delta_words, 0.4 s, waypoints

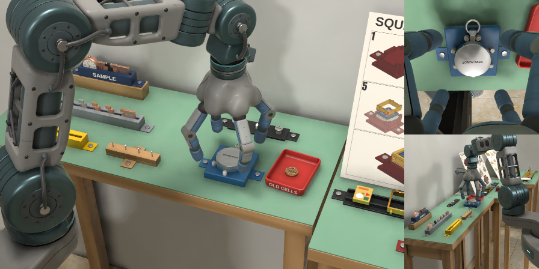R 14 784 938, -1 100 0, 36 1 -93, 102, tips 0 -59 158, 58 0 158, 0 61 158, -61 0 158. Camera 847, -3 63 78, 100 5 0

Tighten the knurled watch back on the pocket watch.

R left 10 up 70 near 27 tipaway 0 close 1t500500500i502500500m500499499r500500500
